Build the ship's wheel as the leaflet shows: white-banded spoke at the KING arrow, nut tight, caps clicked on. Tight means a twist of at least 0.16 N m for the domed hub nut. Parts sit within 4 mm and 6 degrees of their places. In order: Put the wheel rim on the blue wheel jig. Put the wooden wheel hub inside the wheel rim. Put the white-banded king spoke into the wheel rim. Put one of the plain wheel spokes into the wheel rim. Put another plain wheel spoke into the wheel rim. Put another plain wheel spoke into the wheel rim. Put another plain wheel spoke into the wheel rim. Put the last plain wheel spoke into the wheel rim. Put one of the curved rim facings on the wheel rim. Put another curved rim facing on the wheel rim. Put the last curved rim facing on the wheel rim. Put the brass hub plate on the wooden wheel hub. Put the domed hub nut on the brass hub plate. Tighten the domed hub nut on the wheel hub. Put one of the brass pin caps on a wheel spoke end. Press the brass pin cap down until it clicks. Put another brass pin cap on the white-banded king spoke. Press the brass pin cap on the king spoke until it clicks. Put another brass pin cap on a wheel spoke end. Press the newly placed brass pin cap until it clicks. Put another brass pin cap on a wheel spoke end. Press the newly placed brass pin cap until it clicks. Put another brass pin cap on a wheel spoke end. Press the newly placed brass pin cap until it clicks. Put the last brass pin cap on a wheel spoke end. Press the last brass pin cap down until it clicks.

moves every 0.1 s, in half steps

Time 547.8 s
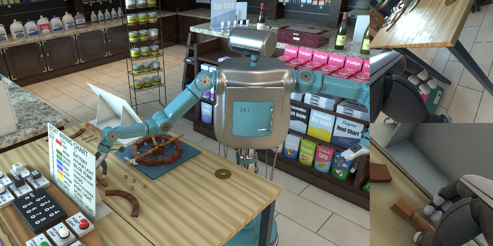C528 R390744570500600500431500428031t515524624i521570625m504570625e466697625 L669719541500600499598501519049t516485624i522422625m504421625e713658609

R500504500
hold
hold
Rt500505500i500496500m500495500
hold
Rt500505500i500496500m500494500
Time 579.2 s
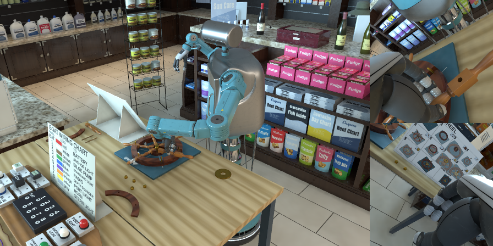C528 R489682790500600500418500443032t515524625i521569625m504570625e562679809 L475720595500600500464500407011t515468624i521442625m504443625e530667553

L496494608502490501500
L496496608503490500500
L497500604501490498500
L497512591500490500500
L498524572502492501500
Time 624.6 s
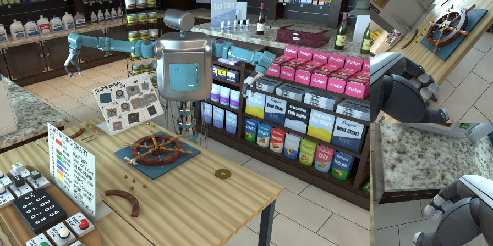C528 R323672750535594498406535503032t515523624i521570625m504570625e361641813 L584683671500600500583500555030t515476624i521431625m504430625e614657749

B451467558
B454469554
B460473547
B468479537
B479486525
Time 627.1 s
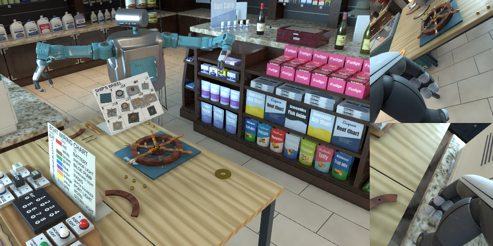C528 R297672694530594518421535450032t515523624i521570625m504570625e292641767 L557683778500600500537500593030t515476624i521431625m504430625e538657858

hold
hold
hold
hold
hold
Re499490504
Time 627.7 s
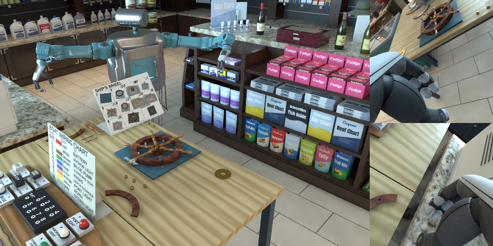C528 R297673694530594518421535450032t515523624i521570625m504570625e292641767 L557683778500600500537500593030t515476624i521431625m504430625e538657858

Re500478506
Re501472508
Re501470510
Re503468508
Re503468509
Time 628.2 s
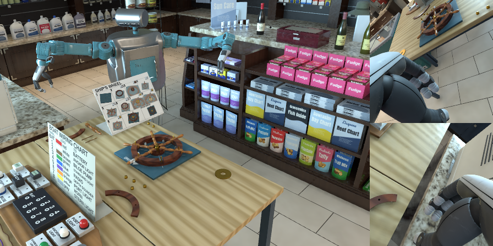C528 R297673694530594519421535450032t515523624i521570625m504570625e293634769 L557683778500600500537500593030t515476624i521431625m504430625e538657858

Re505464509
hold
Re503486503
hold
hold
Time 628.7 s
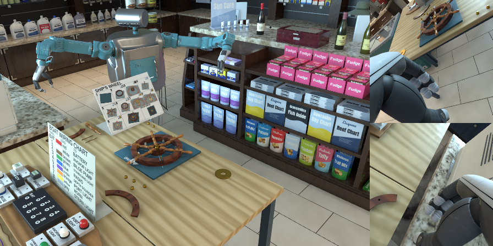C528 R297673694530594519421535450032t515523624i521570625m504570625e294628770 L557683778500600500537500593030t515476624i521431625m504430625e538657858

hold
R506508498499482503500
R515518495497464503500
R521526495497448503500
R525530493495436504500
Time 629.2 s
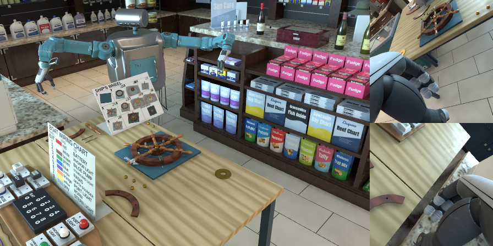C528 R300677693521595524438532428032t515523624i521570625m504570625e293629771 L557683778500600500537500593030t515476624i521431625m504430625e538657858

R527532493493432505500
R528532495492432503500
R528532495494432502500
R528532495494430502500
R528534496492430501500
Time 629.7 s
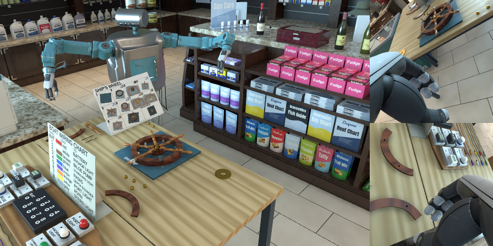C528 R307685692502597526493526404032t515523624i521570625m504570625e291631773 L557683778500600500537500593030t515476624i521431625m504430625e538657858

R529534498491432499500
R530532502493432498500
R531534504493430498500
R531534504492430496500
R532534508494430496500
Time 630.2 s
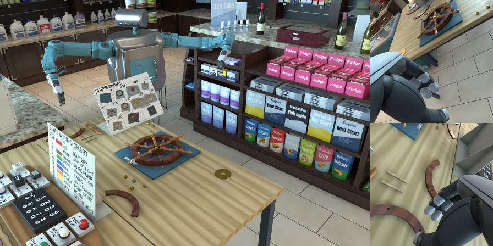C528 R314694692490598516552519417032t515523624i521570625m504570625e290636773 L557683778500600500537500593030t515476624i521431625m504430625e538657858

R534532512494430496500
R534532513495430493500
R535534515495432493500
R536534519496432495500
R540532522497430492500
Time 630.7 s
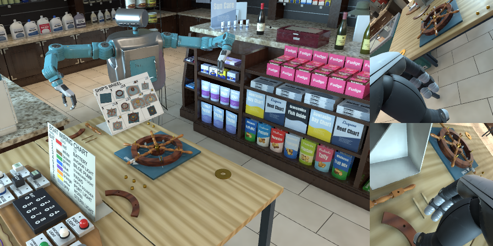C528 R323702696488599505590513458032t515523624i521570625m504570625e291641769 L557683778500600500537500593030t515476624i521431625m504430625e538657858

R541532526499430492500
R541534526499430492500
R541534526500430494500
R543534525500430494500
R543538527502432493500
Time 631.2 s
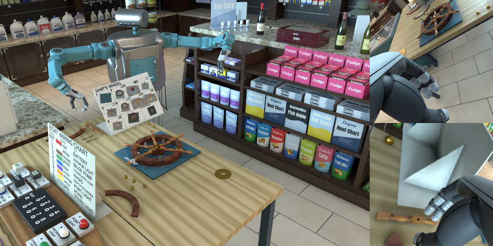C528 R335712703495600498596505526032t515523624i521570625m504570625e296646760 L557683778500600500537500593030t515476624i521431625m504430625e538657858

R541544526504432492500
R540552524504434494500
R532564519502446495500
R524572513503462497500
R512560509502480499500
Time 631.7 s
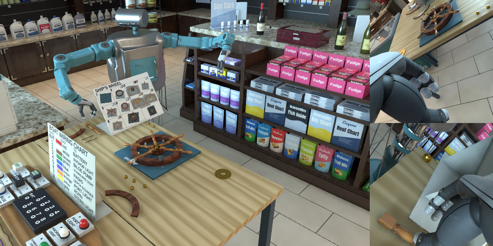C528 R344728708500600501574500568032t515523624i521570625m504570625e304653749 L557683778500600500537500593030t515476624i521431625m504430625e538657858

R503542503
R498520501
hold
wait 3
R502500499
hold
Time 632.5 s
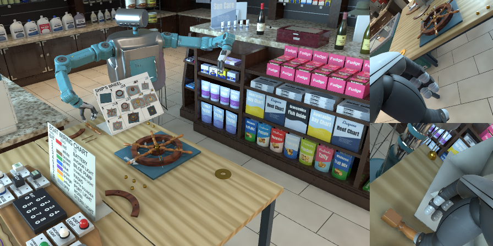C528 R344732708500600500573500568032t515523624i521570625m504570625e305655748 L557683778500600500537500593030t515476624i521431625m504430625e538657858

hold
hold
R500518500
R500536500499500498500
R500546500
R500544500
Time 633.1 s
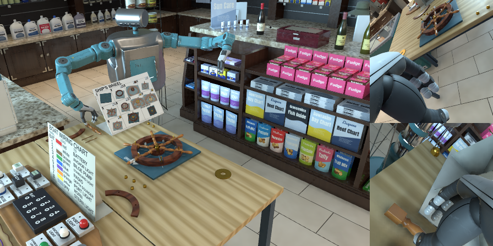C528 R344738708501600500573500568032t515523624i521570625m504570625e307658746 L557683778500600500537500593030t515476624i521431625m504430625e538657858

R500538500
R500530500
R500518500
hold
hold
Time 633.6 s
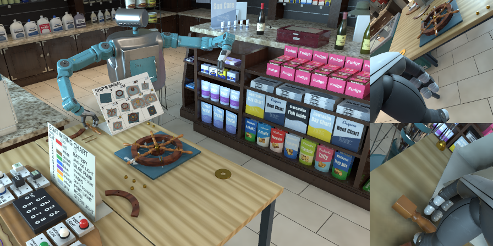C528 R344744708501600500573500568032t515523624i521570625m504570625e309660745 L557683778500600500537500593030t515476624i521431625m504430625e538657858

hold
Rt500504500i500495500m500495500
hold
Ri500495500m500495500
Rt500503500i500495500m500495500
Rt500503500i500495500m500495500
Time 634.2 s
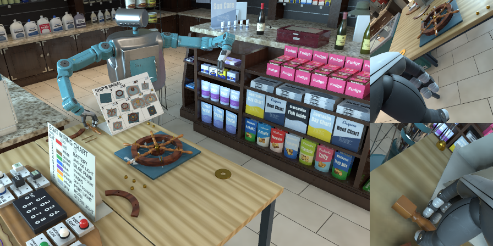C528 R344744708501600500573500568022t515528624i521564625m504564625e308660745 L557683778500600500537500593030t515476624i521431625m504430625e538657858

Rt500503500i500495500m500495500
Rt500503500i500495500m500495500
Rt500503500i500495500m500494500
Rt500499501i500494500m500499500
Rt500502499i500498499m500499499
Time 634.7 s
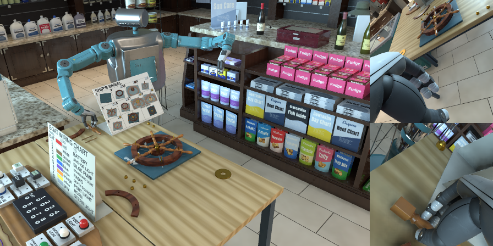C528 R344744708501600500573500568014t515529625i521557626m504558626e308660745 L557683778500600500537500593030t515476624i521431625m504430625e538657858

Rt500507498i500497498m500498498
Rt501512496i500496497m500497498
Rt501511497i500495498
Rm500496499
Ri499494498
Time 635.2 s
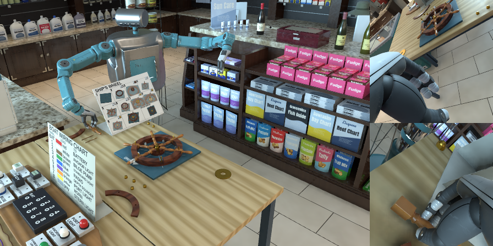C528 R344744708501600500573500568012t516531624i521558625m504558625e308660745 L557683778500600500537500593030t515476624i521431625m504430625e538657858

Rt500509498
hold
R500496500
R500480500
R500456500
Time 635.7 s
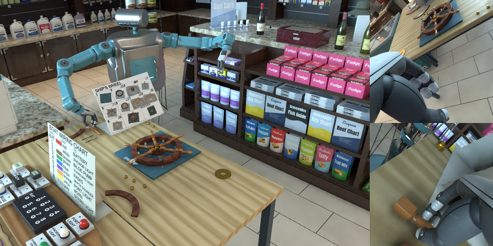C528 R344743708500600500573500568012t516531624i521557625m504558625e308660745 L557683778500600500537500593030t515476624i521431625m504430625e538657858

R500426500
R500404500
R500394500
R500392500
R500392500
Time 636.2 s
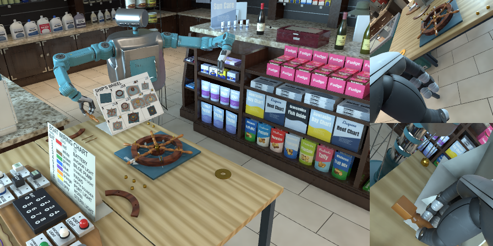C528 R344718708500600499573500568012t516531624i521557625m504558626e302652750 L557683778500600500537500593030t515476624i521431625m504430625e538657858

R500392500
R502390499
R501390497
R501392496
R504394492502504499500
